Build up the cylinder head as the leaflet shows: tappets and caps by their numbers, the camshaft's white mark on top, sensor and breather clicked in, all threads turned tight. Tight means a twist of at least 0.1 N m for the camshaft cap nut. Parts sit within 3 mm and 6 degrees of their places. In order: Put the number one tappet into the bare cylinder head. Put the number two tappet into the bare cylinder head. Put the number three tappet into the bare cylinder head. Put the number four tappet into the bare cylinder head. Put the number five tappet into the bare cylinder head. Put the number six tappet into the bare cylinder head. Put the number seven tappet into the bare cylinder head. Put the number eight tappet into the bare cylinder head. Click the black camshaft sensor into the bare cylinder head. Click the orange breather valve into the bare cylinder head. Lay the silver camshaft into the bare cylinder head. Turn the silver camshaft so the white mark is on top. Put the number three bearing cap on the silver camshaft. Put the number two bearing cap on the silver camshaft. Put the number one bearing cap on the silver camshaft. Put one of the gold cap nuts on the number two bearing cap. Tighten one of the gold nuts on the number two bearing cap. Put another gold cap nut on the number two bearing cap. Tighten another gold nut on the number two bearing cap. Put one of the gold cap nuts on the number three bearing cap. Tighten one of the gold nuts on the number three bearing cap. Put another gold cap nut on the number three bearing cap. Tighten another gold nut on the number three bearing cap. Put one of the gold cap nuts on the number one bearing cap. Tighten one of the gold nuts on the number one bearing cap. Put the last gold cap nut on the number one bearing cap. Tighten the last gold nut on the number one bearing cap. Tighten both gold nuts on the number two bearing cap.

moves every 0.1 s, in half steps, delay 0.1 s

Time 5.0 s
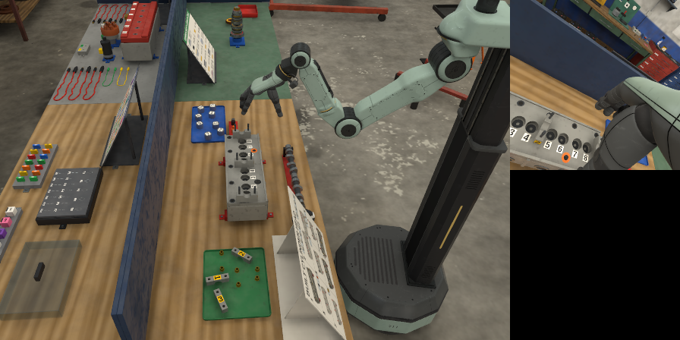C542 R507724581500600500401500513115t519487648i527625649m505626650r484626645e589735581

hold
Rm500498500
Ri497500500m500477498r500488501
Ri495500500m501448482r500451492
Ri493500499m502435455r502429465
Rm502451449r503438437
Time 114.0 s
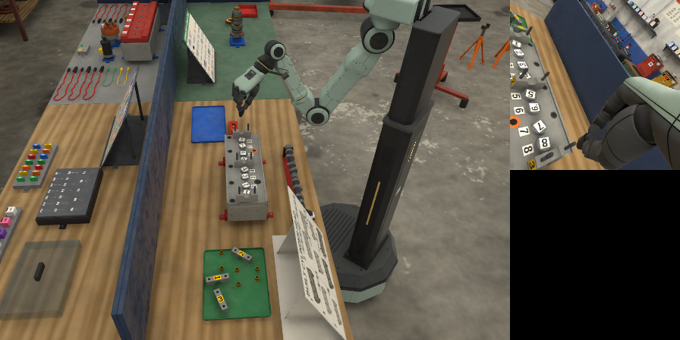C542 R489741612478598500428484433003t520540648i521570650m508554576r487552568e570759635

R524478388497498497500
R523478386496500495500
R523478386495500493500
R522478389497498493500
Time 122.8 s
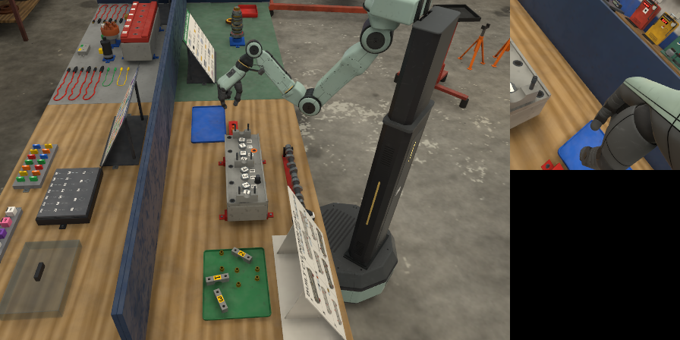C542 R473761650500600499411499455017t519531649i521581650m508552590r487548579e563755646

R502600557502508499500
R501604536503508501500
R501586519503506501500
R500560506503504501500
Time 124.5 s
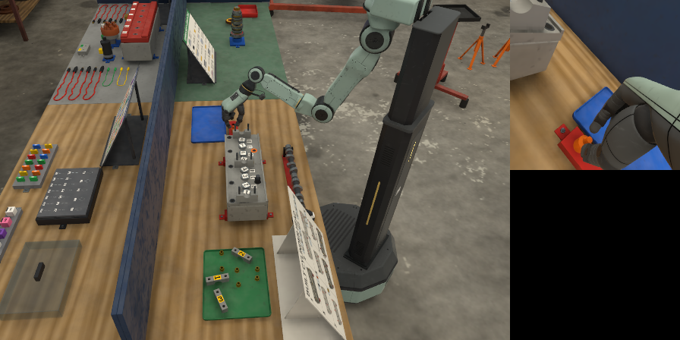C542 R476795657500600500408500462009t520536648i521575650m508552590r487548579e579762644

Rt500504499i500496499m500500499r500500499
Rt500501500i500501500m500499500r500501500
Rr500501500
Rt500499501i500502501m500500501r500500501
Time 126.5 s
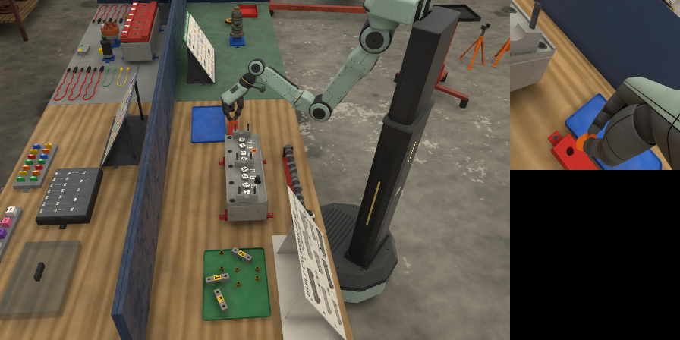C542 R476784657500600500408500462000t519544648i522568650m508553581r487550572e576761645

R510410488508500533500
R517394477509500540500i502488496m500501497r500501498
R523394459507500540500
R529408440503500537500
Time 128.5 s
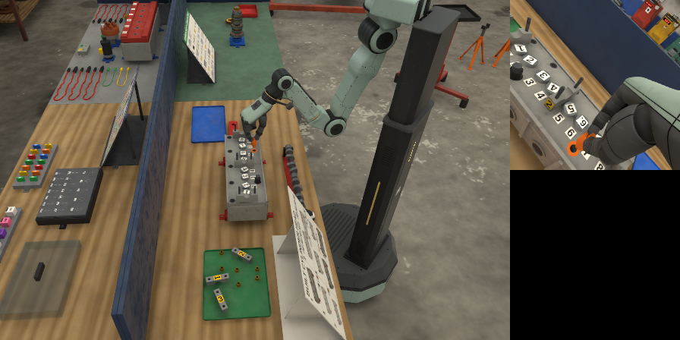C542 R500763591500600500408500462000t520545648i522569650m508554576r487552567e586765623

R498502501t502506499i501494498
Rt502504499i501495498m500500501r500499501
R501500502498500501500t502505499r500499502
R504504500498500505500m500500502
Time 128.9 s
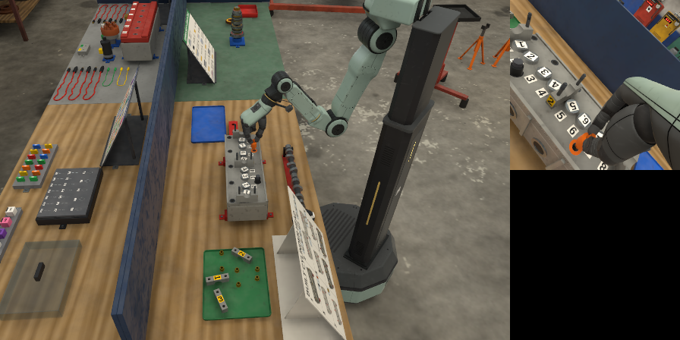C542 R500765591500600500408500462000t521544649i522569650m508554576r487552567e587766623

R506510500498500507500r500500502
R506514500
R502514499499500503500
hold
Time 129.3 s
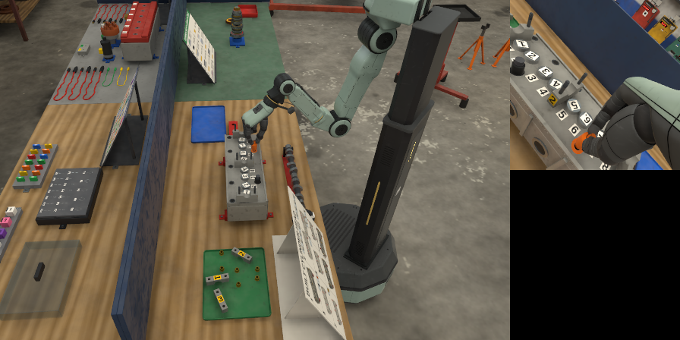C542 R501767591497600499408497462000t521544649i522569650m508554578r487551570e591767624

hold
R500502500t501507498i501493498
Rt501508498m500500499r500500499
R500504500t501510497i501491497r500500498
R500512500t501511497i501489497m500500498
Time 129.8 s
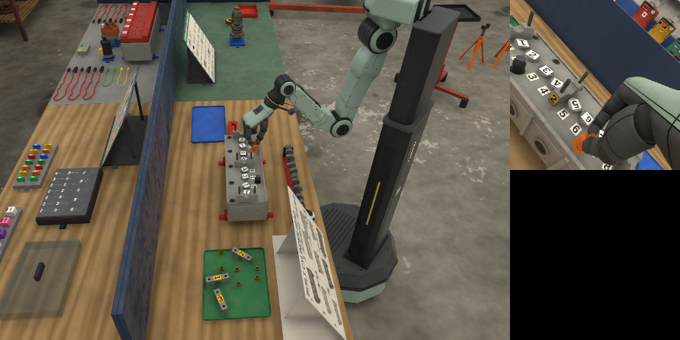C542 R501767591496600499408496462000t521544649i522569650m508554578r487551570e592767625

R500520500t501512496i502488496
R500526500
R500528500
R500536500t501509497i501491497
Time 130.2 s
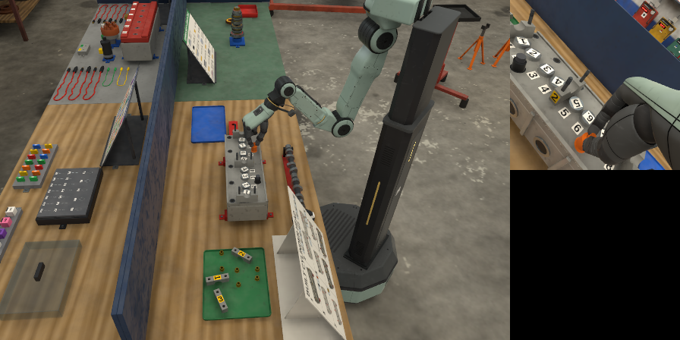C542 R501769591495600498408495462000t521545649i522568650m508554576r487551568e594767625

R498540501t499506498i500495498m500500502r500500501
R498534501m500499503r500499503
Rm500499504r500499504
hold
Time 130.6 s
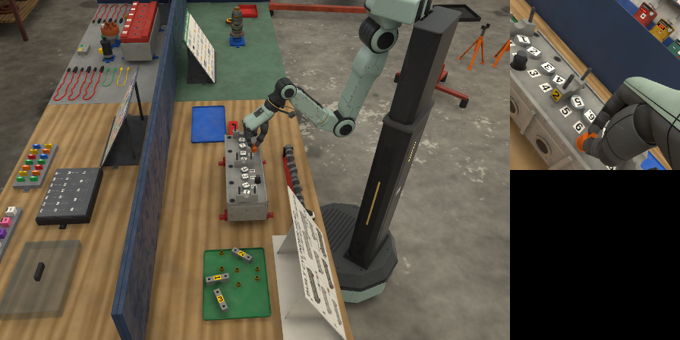C542 R501771591495600498408494462000t520545648i522569649m508554578r487551569e595768625

R498532501i501494499m500500503
R498530501
R498522501
R498512501m500500499
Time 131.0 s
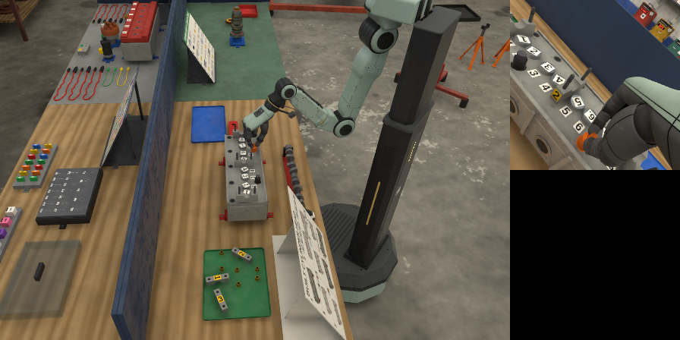C542 R501771591495600498408494462000t520545648i522569650m508553581r487550572e595768625

R498502501r500500499
R500494500t500506499m500500498
R500494500t500505499i500495499
Ri500496499
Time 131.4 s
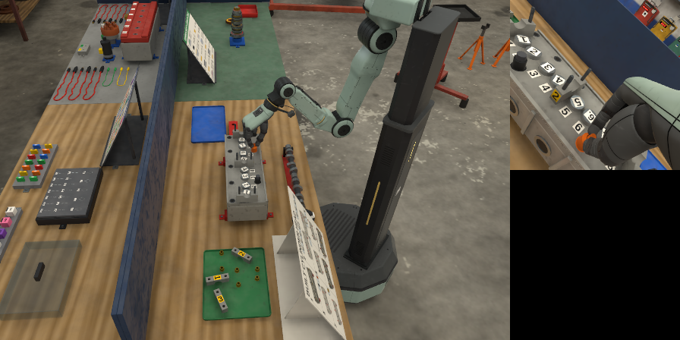C542 R501770591496600499408496462000t520544649i522569650m509553580r487550571e594768625

hold
R501496502m500500501
Rt500504499i500497499
Rt500501500i500499500m500500501
Rt500499500i500501500m500500499
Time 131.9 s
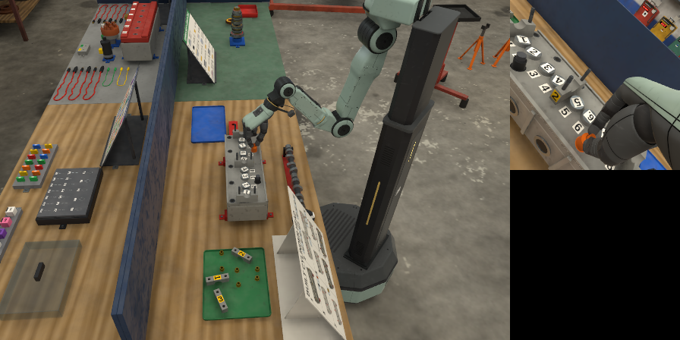C542 R501770591496600499408496462000t520544649i521569650m509553580r487550571e594768625

R500498500m500500499
Rt500499500
Rt500499500i500501500
Rt500497500i499503500
Rt500493500i499506500m500500503r500499503
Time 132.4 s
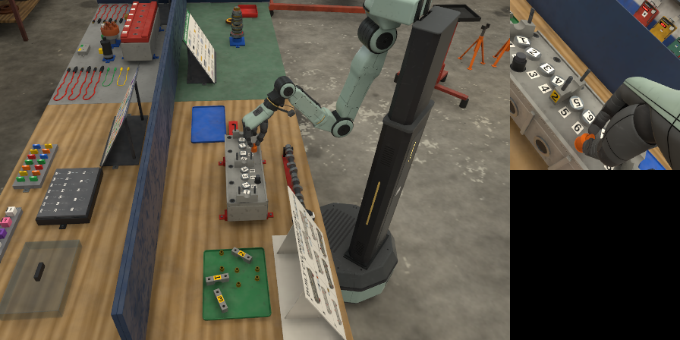C542 R501769591496600499408496462001t519542649i521571650m509553580r487550571e593767625

Rm500499506r500499505
Rr500499506
Rm499500506r500499505
Rm499500503r500499504
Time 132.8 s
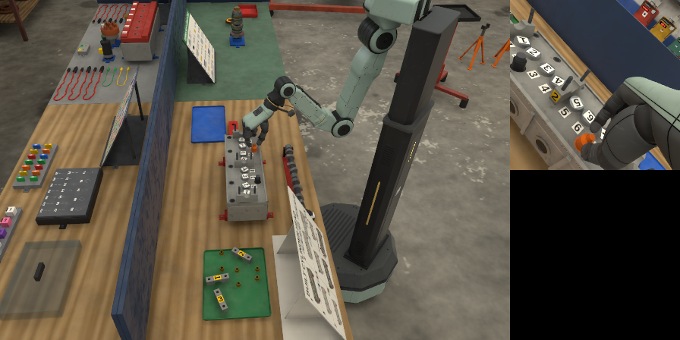C542 R501769591496600499408496462009t519536649i521576650m509552585r487549576e593767625

Rm499500503
Rm500500502
hold
hold
R500476500
